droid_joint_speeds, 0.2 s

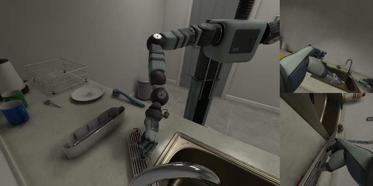R joints 71 81 81 79 17 23 -116, 495 -625 20, 5 -58 -81, 100 7 1, 28, tips 13 12 104, 12 67 105, 5 37 62, -8 34 56. L joints 142 37 7 130 -56 12 -19, 458 51 338, 3 -97 -25, -93 6 -35, 81, tips 13 10 103, 18 -89 104, 3 -89 105, -11 -90 102. Torso joints 759. Camera 807 -674 436, -86 12 -50, 14 99 0

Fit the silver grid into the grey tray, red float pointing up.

[-0.01, -0.02, -0.01, -0.03, -0.02, -0.01, 0.00, 0.70, -0.001, 0.019, 0.000, 0.000, -0.019, 0.000, 0.000, 0.000, 0.000, 0.000, 0.000, 0.000, 0.00, 0.00, 0.00, 0.00, 0.00, 0.00, 0.00, 0.00, 0.000, 0.000, 0.000, 0.000, 0.000, 0.000, 0.000, 0.000, 0.000, 0.000, 0.000, 0.000, 0.000]
